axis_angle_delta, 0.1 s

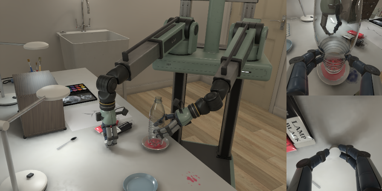R 647 -355 33, 0 0 -100, 74 68 0, 21, tips 0 -19 145, 12 18 146, -12 19 146. L 573 -171 80, 25 -83 -50, -96 -28 0, 55, tips 0 37 145, 12 -35 146, -12 -35 146. Camera 1498 0 623, -89 -23 -39, -26 97 2

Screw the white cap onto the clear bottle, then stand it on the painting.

right position: 0.0 0.0 3.3; rotation: 0.01 0.00 1.00 8.0; gripper: 0.6; thumb: 0.0 2.7 -1.3; index: 0.0 -2.0 -0.8; middle: 0.0 -2.2 -0.8
left position: 0.0 0.0 0.0; gripper: 4.0; thumb: 0.0 -2.0 -0.4; index: 0.0 1.6 -0.3; middle: 0.0 1.6 -0.3
